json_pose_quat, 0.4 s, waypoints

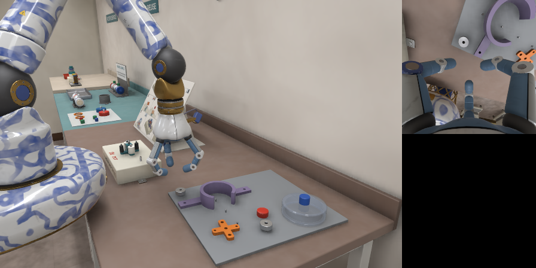R 379 -49 95, 0 1 -100, -14 -99 -1, 48, tips 0 -34 137, 27 15 133, -26 15 132. Base. Camera 135 -679 411, 43 85 -31, 89 -46 -2
{"arm": {"position": [0.379, -0.049, 0.095], "rotation": [0.003, -0.997, 0.071, 0.001], "gripper": 0.048, "thumb": [0.000, -0.034, 0.137], "index": [0.027, 0.015, 0.133], "middle": [-0.026, 0.015, 0.132]}, "base": [0.000, 0.000, 0.000]}

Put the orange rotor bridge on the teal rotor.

{"arm": {"position": [0.398, -0.132, 0.078], "rotation": [-0.002, -1.000, 0.017, -0.003], "gripper": 0.044, "thumb": [0.000, -0.031, 0.134], "index": [0.025, 0.014, 0.133], "middle": [-0.025, 0.015, 0.132]}}
